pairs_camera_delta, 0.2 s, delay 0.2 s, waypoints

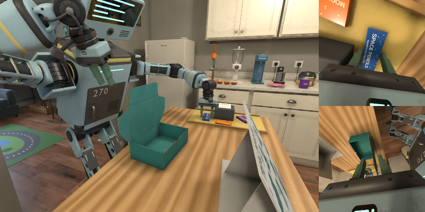R -175 -81 538, 22 76 60, -86 -13 49, 36. L 318 67 1117, 0 96 29, -95 -10 31, 51. Base. Camera 1274, -1 -95 -30

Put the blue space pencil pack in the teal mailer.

R: position x=+0 y=+0 z=+0 rotation rx=+0.0 ry=-0.2 rz=+0.1 | L: position x=-2 y=+1 z=+2 rotation rx=+0.2 ry=+0.4 rz=+0.5 grip=-14 | base forward=+0 left=+0 turn_left=+0.0
